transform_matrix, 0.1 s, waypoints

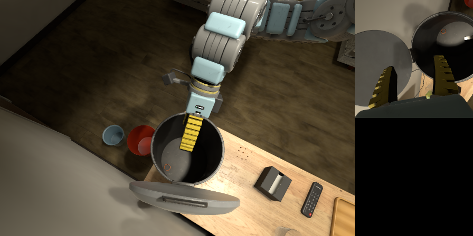R 577 -297 477, 61 4 -79, -76 -28 -59, 77. Base. Camera 693 -261 905, -33 -18 -93, -46 89 -1
matrix: 0.248 -0.755 0.606 0.577 -0.959 -0.281 0.042 -0.297 0.139 -0.592 -0.794 0.477; gripper: 0.077
base: 0.000 0.000 0.000

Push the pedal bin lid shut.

matrix: 0.265 -0.725 0.636 0.613 -0.951 -0.304 0.049 -0.283 0.158 -0.618 -0.770 0.548; gripper: 0.076
base: -0.001 -0.001 0.001
